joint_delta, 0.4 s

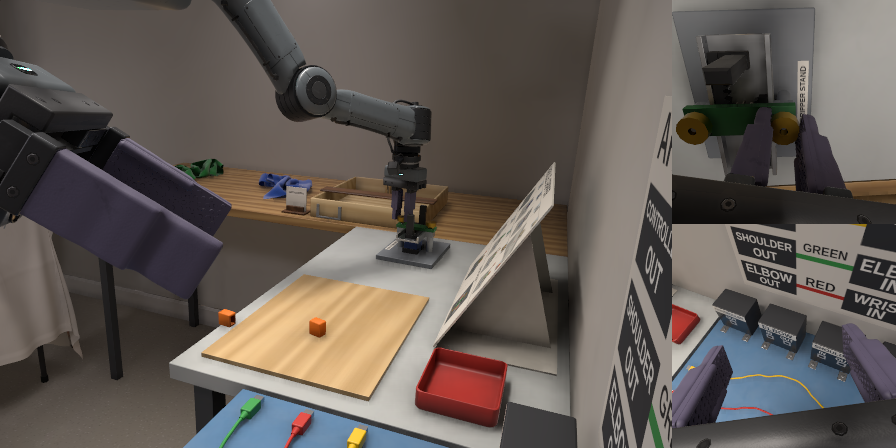R joints -21 117 -55 127 45 -5 -106, 374 -435 1178, 79 27 -55, 38 -92 9, 94. L joints 27 12 48 56 58 -76 -39, 381 602 917, 0 -1 -100, -91 41 0, 23. Torso joints 734. Base. Camera 506 -677 1263, -22 94 -28, 97 23 3

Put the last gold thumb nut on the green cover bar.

L420504449569286427247477 B500500500
